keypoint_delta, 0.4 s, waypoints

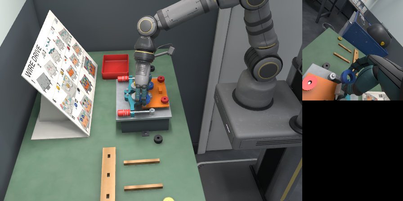R -23 626 734, 1 100 1, -26 1 -96, 33, tips 13 17 104, 21 62 105, 5 62 105. Base. Camera 1583, 0 66 76, 100 0 0

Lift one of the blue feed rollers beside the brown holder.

R479569426516500469483499525t502519495i498489498m500490497 B500500500
